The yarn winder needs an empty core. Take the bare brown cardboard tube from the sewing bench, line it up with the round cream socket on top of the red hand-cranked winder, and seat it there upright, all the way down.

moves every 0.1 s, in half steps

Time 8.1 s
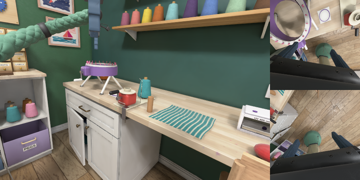C515 R474491334500600500529500404110e443456213 L432497490500600500529500404110e315466532

R499498497 L498496496
R503500507
R513506520500500500460
R525514543500500500460 L498498499
R538520563500500500460e540490567
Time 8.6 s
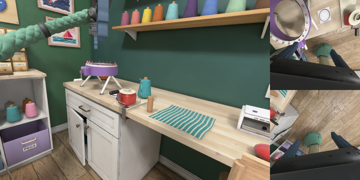C515 R478493341500600500529500404095e446455219 L432497490500600500529500404110e315466532

R546524580500500500460e547488581
R548528587501500498465e551494591
R549528585e548500591
R551532586e549506597
R551532586e546508597 L498494496
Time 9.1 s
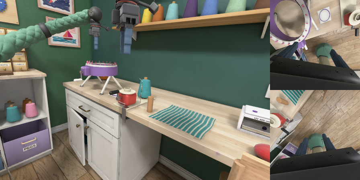C515 R491501363500600499529499404049e458453241 L432497490500600500529500404110e315466532

R550534588e544512601
R552538589e543516602
R551538586e540522603
R549542585e536526602
R549544582e532530600
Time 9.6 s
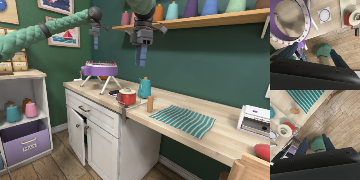C515 R507513390500600499529499404049e468456266 L432497490500600500529500404110e315466532

R547546581e531534602
R547548578e527538601
R547556578e526546603
R545562577e522552601
R540570570e518554596
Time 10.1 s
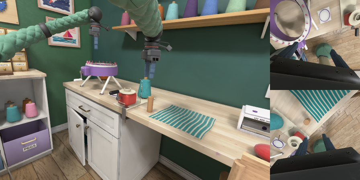C515 R520529412500600500529500404049e474465291 L432497490500600500529500404110e315465532

R535576559e517558588
R529578547e516560575
R520574532e513558556
R511560517e510548540
R504542505e507536529
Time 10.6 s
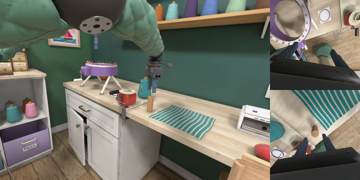C515 R526549422500600500529500404049e477477305 L432497490500600500529500404110e315465532

R501522498e504524519 L498496496
hold
hold
hold
R499498497
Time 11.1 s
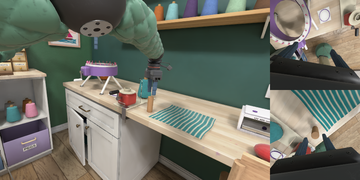C515 R526551422500600500529500404049e477478305 L432497490500600500529500404110e315466532

hold
R499496494
hold
R498494496
hold
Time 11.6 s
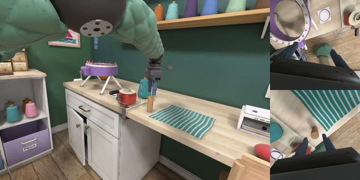C515 R526551422500600500529500404049e477478305 L432497490500600500529500404110e315466532

hold
R499516497500500500497
R499538497
R498554499
R498558499502500501497
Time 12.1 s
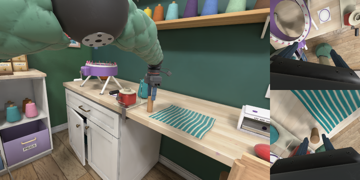C515 R526560422500600500529500404043e478482305 L432497490500600500529500404110e315466532

R498548499
R498530496500500500497
R497512498
R498502499500500500497
hold
